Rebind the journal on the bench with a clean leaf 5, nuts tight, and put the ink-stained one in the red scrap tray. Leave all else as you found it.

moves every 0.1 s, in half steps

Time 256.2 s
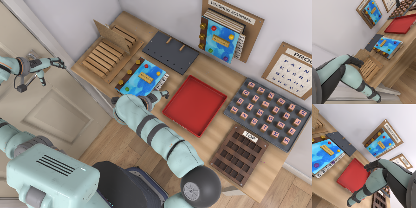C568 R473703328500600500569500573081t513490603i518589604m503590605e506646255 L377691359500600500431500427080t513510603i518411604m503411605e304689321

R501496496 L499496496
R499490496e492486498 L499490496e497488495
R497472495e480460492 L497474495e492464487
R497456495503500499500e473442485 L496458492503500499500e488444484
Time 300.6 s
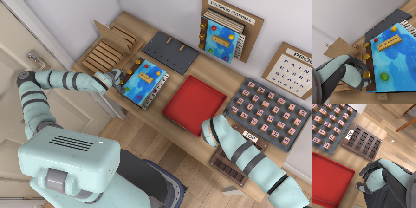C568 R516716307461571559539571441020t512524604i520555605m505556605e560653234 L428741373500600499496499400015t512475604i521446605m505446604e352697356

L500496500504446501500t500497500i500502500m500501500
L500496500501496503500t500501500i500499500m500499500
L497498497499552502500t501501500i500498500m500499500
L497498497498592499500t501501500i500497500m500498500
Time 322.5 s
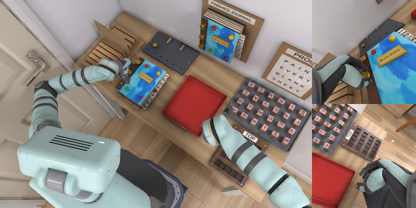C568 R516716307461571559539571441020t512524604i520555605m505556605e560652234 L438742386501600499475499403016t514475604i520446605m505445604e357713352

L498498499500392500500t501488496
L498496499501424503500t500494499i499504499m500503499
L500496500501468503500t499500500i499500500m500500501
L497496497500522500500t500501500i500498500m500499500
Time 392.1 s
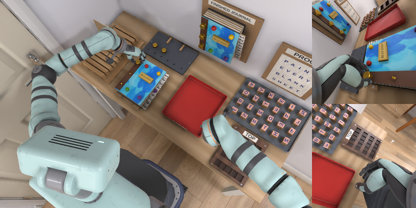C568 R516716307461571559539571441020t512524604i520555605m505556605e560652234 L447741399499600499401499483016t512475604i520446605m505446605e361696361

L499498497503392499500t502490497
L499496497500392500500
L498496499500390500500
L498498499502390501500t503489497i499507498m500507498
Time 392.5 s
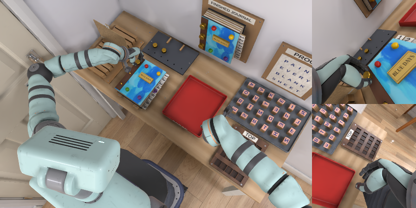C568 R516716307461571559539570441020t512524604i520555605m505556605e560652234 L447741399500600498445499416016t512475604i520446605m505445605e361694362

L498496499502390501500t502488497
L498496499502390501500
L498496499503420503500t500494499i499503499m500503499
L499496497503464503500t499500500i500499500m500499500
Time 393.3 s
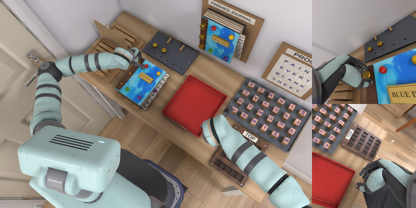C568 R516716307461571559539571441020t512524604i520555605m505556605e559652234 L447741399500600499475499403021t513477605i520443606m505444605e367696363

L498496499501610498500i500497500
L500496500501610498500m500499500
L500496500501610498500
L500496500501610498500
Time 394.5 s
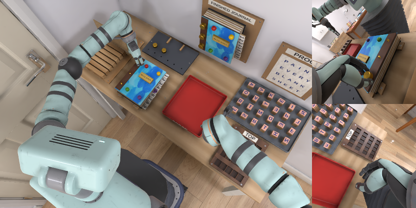C568 R516716307461571559539571441020t512524604i520555605m505556605e559652234 L447741399500600499446501584019t514477605i521445606m505445606e389696367

L495496496501408503500t501482494i498507498m500506497
L494496498500392500500t502480493i498508497m499507497
L497496497500390500500t504480493i499508497m499508497
L499496497502390501500t504480493i499510497
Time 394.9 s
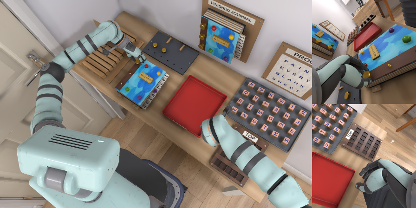C568 R516716307461571559539570441020t512524604i520555605m505556605e559652234 L447741399499600499403499525016t512474604i520445605m505445605e368697363

L501496498502390501500t504480492m500509496
L501496498501392498500i498511496
L501496496501392498500i498510497
L501496496501392498500t503481493m500508497
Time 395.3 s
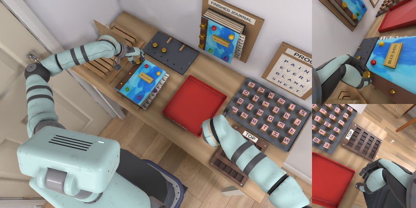C568 R516716307461571559539571441020t512524604i520555605m505556605e560652234 L447741399499600499416499445015t513474604i520446605m505445604e359691361

L501496498501392498500
L501496498502390501500
L501496498501390503500t503482494
L500496500501392503500t503483494i498509497m500507497
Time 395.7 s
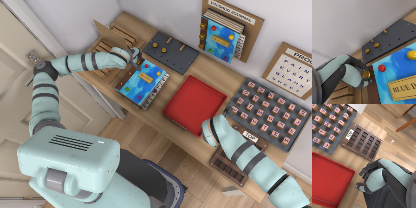C568 R516716307461571559539570441020t512524604i520555605m505556605e560652234 L447741399501600499474499404016t513474604i520446605m505446604e368694364

L500494500501420503500t501492498i499504499m500504499
L500494500501464503500t499500500i501500500m500499500
L498496499501490503500t499500500i500499500
Lt500501499i500498500m500498500
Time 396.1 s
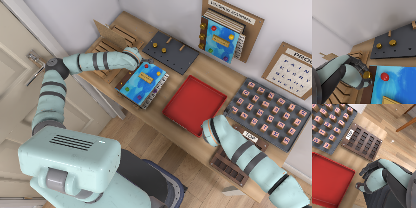C568 R516716307461571559539571441020t512524604i520555605m505556605e560652234 L447741399501600500521500402019t512477605i521445605m505445604e377694366

L498496499500500500500t500501499i500497500m500497500
Lt500502500i500497500m500497500
L499498497i500498500m500498500
Lm500501500
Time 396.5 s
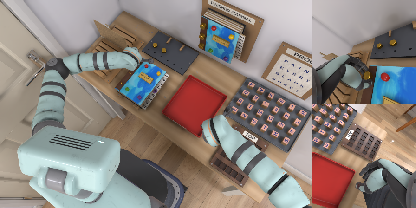C568 R516716307461571559539571441020t512524604i520555605m505556605e560652234 L447741399501600500521500402024t512479604i520442605m505442604e377694366

Lt501501500m500501500
L499496497500528500500t500501500m500500501
L499496497500574500500m500499501
L497498497500602500500t500501500
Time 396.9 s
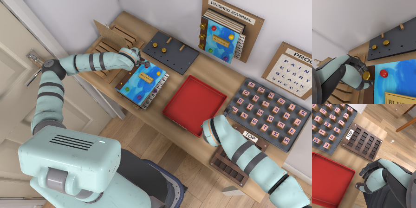C568 R516716307461571559539571441020t512524604i520555605m505556605e560652234 L447741399500600499495499400025t513479604i520442605m505442605e371694365

L496496499500610500500m500499500
L498496499501610498500
L501498498499608497500
L500496500499608497500
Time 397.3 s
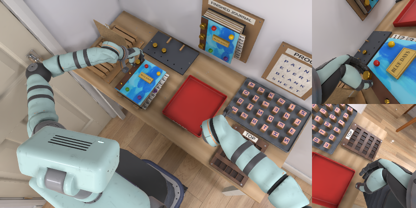C568 R516716307461571559539571441020t512524604i520555605m505556605e560652234 L447741399499600499423498436026t513480604i520442605m505441605e359692361

L499494502499610497500
L500496500499610497500
L501496498499608497500
L501496498501610498500
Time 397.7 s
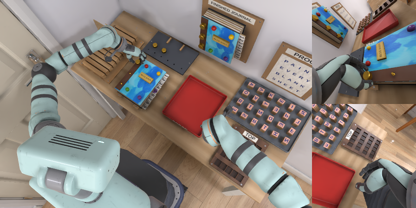C568 R516716307461571559539570441020t512524604i520555605m505556605e560652234 L447741399499600499401499514026t513480604i520442605m505441605e365695363

L501496496501610498500
L501496496500610500500t500495500i500504500m500505500
L501496496502610501500
L501496496502580501500i500504500m500505500
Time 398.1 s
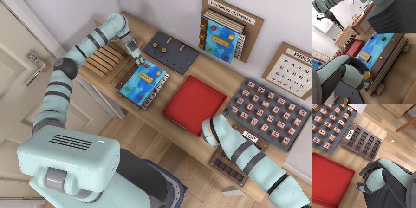C568 R516716307461571559539570441020t512524604i520555605m505556605e560652234 L447741399501600499444501583020t513477604i520444605m505444605e387696367

L499494497501536503500t500501500i500504500m500505500
L497496497501482504500t500499500i499500500m500501500
L497496497501430503500t501494499i499502500m500502499
L496498499502400501500t501487497i499503499m500503498
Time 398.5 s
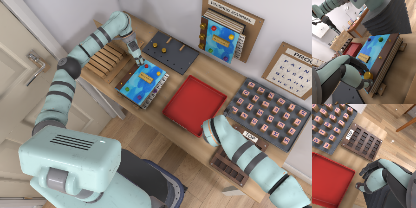C568 R516716307461571559539571441020t512524604i520555605m505556605e560652234 L447741399500600499444500583019t513478605i520446605m505446606e385696366

L496498499500392500500t501485495i499505498m500505497
L496496499500390500500t501487496i499506498m500506497e405490483
L499496497500390500500t501487496i499508498m500508497
L501496498501392498500
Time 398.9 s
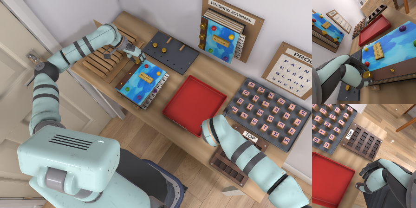C568 R516716307461571559539571441020t512524604i520555605m505556605e560652234 L447741399499600499400499506016t513475604i520445605m506446605e364694363

L499496497501392498500
L499498496500392500500
L499496496502392501500
L499496497503392499500
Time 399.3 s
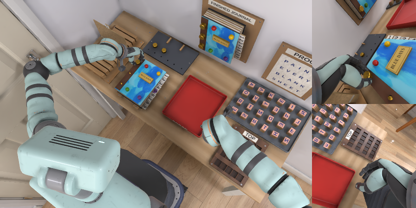C568 R516716307461571559539571441020t512524604i520555605m505556605e560652234 L447741399499600498428498431016t513475604i520446605m506446605e359689362

L501496498503390499500
L501496498502390501500
L501496498502392501500
L501492498504420501500
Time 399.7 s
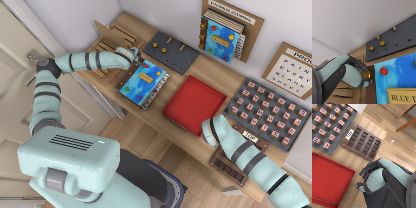C568 R516716307461571559539570441020t512524604i520555605m505556605e560652234 L447741399501600499502499400016t513475604i520446605m506446605e372691366

L501488498503466503500
L499480497
L497474497
L497478497500500500500
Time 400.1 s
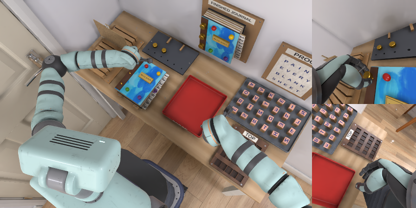C568 R516716307461571559539571441020t512524604i520555605m505556605e560652234 L447738399500600500517500401016t513475604i520446605m506446605e376690367

L499488497
hold
hold
L504494501500502500500
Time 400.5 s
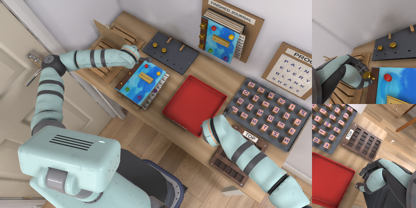C568 R516716307461571559539571441020t512524604i520555605m505556605e560652234 L447737399500600500517500401016t513475604i520446605m506446605e376689367

L525480508500516500500
L546468512500530500500
L555474513500536500500
L555488511500538500500
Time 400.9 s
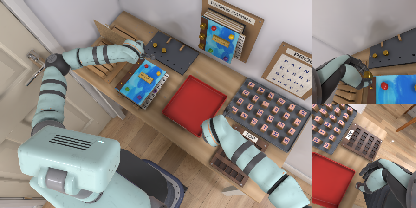C568 R516716307461571559539571441020t512524604i520555605m505556605e560652234 L456732402500600499498499400016t513475604i520446605m506446605e380689367

L553496506501538498500
L552502502501538498500
L552506500501538498500
L553508498503538499500
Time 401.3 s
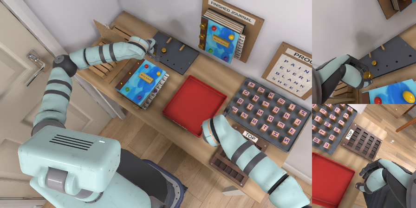C568 R516716307461571559539571441020t512524604i520555605m505556605e560652234 L468733403500600499470499405016t513475604i520446605m506446605e386692367

L549512497503538499500
L547514498501538498500
L543516503501538498500
L538518506500538500500
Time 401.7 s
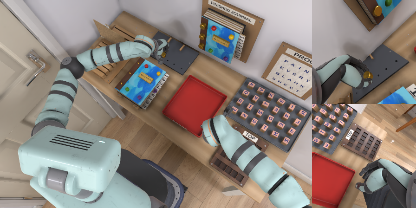C568 R516716307461571559539571441020t512524604i520555605m505556605e560652234 L478737404500600500444500417016t513475604i520446605m506446605e392695367

L532520510500538500500
L529522513501538498500
L522532517501538498500
L519542521501536498500
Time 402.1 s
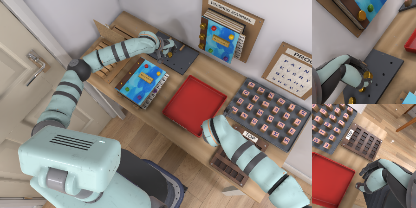C568 R516716307461571559539571441020t512524604i520555605m505556605e560652234 L485743407499600500422499437016t513475604i520446605m506446605e398698366

L515544519501532498500
L508540515501526498500
L502522507500514500500
hold
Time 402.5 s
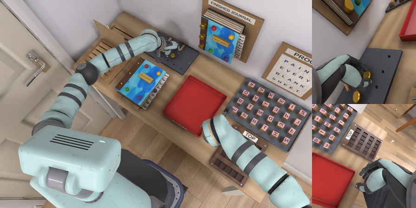C568 R516716307461571559539571441020t512524604i520555605m505556605e560652234 L488752411500600499412500453016t513475604i520446605m506446605e404702363

L499498497
L498498499503500499500
hold
L499498497500500500500
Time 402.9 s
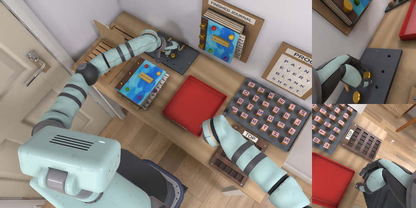C568 R516716307461571559539571441020t512524604i520555605m505556605e560652234 L488752411500600500412500453016t513475604i520446605m506446605e404702363

Lt500490498i499505499m499505499
Lt500497499i500502499m500502499
Lt500501500i500499500m500499500
Li500498500m500498500
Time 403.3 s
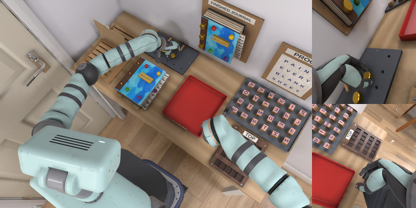C568 R516716307461571559539571441020t512524604i520555605m505556605e560652234 L488752411500600500412500453018t513477604i520446605m506446605e404702363

Lt500501500i500498500m500498500
L496496499t500502500i500497500m500497500
Lt500506500i500494500m500494500
Lt500505500
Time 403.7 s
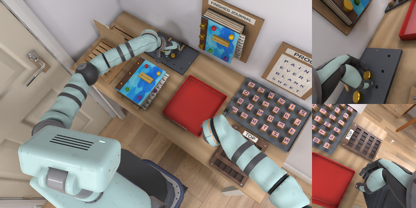C568 R516716307461571559539571441020t512524604i520555605m505556605e560652234 L488752411500600500412500453027t512481604i520441605m506441605e404702363

hold
hold
L499494497
L499486497
L495472494500498500500t500502500i500498500m500497500
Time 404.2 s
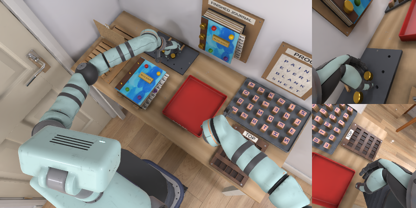C568 R516716307461571559539571441020t512524604i520555605m505556605e560652234 L488751411500600500412500453031t512483604i520439605m506439605e403702364

L477448480500490500500t500505500i500495500m500495500
L458430462500478500500
L441436448500472500500
L430452442498472499500
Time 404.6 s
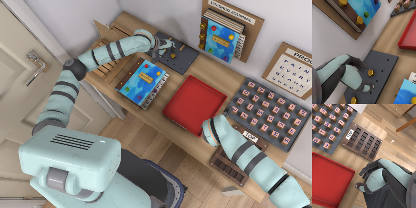C568 R516716307461571559539571441020t512524604i520555605m505556605e560652234 L480739404500600500419501441040t512487604i520434605m506434605e390697366

L425466439497474501500
L423478438497476501500
L421484439499476502500
L421492437497478501500
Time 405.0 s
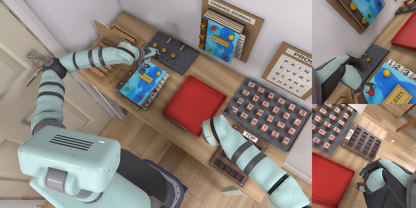C568 R516716307461571559539571441020t512524604i520555605m505556605e560652234 L463734391500600500432501427041t512488604i520434605m506434605e373692366

L433510446497482501500
L450524459499486502500
L472518476
hold
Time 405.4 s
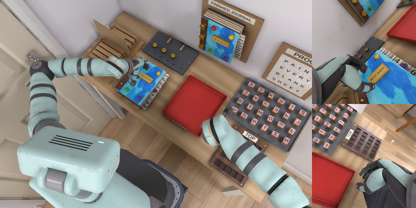C568 R516716307461571559539571441020t512524604i520555605m505556605e560652234 L453737382500600500440500420041t512488604i520434605m506434605e363691363

L499500497498500499500
L501498498
hold
L499498497
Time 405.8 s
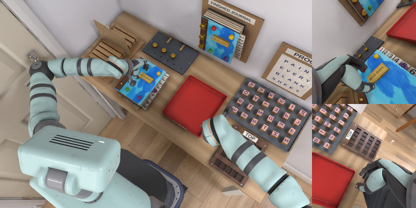C568 R516716307461571559539571441020t512524604i520555605m505556605e560652234 L453737382500600499440500420041t512488604i520434605m506434605e363692363

L501512496
L503526497502500501500
L503526499
L500518500
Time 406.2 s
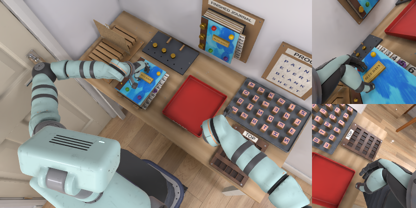C568 R516716307461571559539571441020t512524604i520555605m505556605e560652234 L453743382500600500440500420041t512488604i520434605m506434605e364695362

L499508497
hold
hold
Lt500497500i500503500m500503500
Lt500494500i500505500m500505500
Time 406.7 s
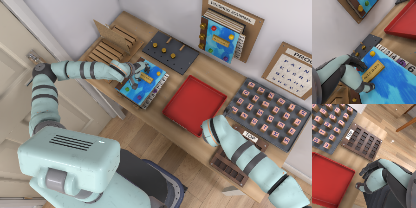C568 R516716307461571559539571441020t512524604i520555605m505556605e560652234 L453743382500600500440500420041t512487604i520434605m506434605e364695362

hold
Li500505500m500505500
Lt501495500i500505500m500505500
Li500505500m500505500
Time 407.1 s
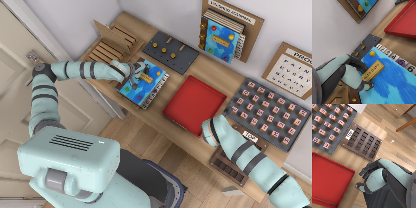C568 R516716307461571559539571441020t512524604i520555605m505556605e560652234 L453743381500600500440500420030t512483605i521440605m505440605e364695362

Lt500495500i499506500m500505500
Lt500495500i499501500m499500500
Lt500495500m500499500
Lt501496499i500503499m500502499
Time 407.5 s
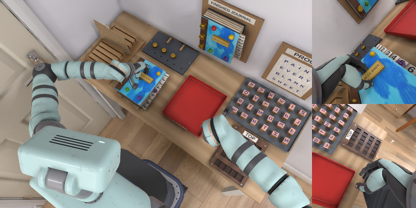C568 R516716307461571559539571441020t512524604i520555605m505556605e560652234 L453743381500600500440500420026t512480605i520442606m505441606e364695362

Lt501493498i500506498m500506498
Lt501493498
Li499506499
Lt501492498
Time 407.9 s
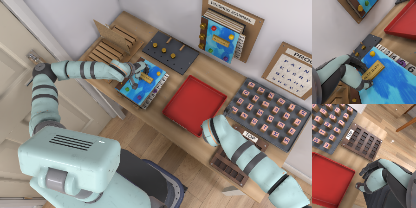C568 R516716307461571559539571441020t512524604i520555605m505556605e560652234 L453743381500600500440500420024t513480604i520443605m505443605e364695362

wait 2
Lt501487497i499508498m500507498
Lt502480494i498511497m500510497
L499494497t502479494i498512497
L499488497m499510496
L498480499t502479493i499511497m499510496
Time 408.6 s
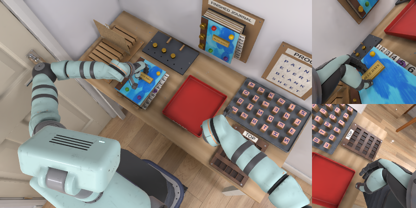C568 R516716307461571559539571441020t512524604i520555605m505556605e560652234 L453742381500600500440500420022t513479604i520444605m505444605e364695362

L498476499
L499470497
L499466497
L501476498
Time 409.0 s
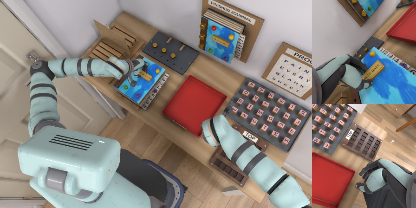C568 R516716307461571559539571441020t512524604i520555605m505556605e560652234 L453737381500600500440500420022t513479604i520444605m505444605e364692363

hold
hold
L498496499
L492494498
L459490496
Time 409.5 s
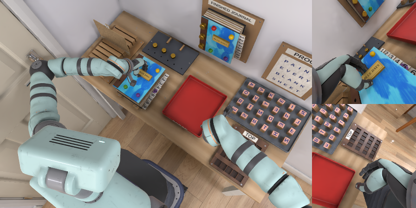C568 R516716307461571559539571441020t512524604i520555605m505556605e560652234 L453736382500600500440500420022t513479604i520444605m505444605e363691363

L423488497498502499500e429458473
L410490512
L413492531
L420496546
